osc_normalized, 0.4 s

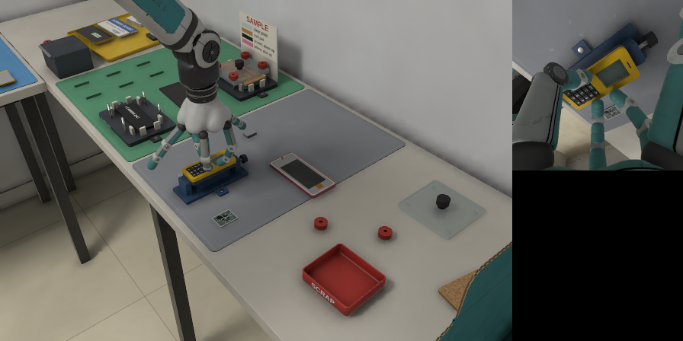R 523 348 71, 0 0 -100, 42 -91 0, 33, tips 0 -24 146, 113 -37 129, 15 20 147, -14 20 147, -113 -36 129. Camera 464 -505 706, 14 77 -62, 98 -21 -3

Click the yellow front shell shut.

[-0.006, -0.005, -0.052, 0.000, 0.000, 0.000, 0.59, 0.000, 0.000, 0.000, 0.000, 0.000, 0.000, 0.000, 0.000, 0.000, 0.000, 0.000, 0.000, 0.000, 0.000, 0.000]
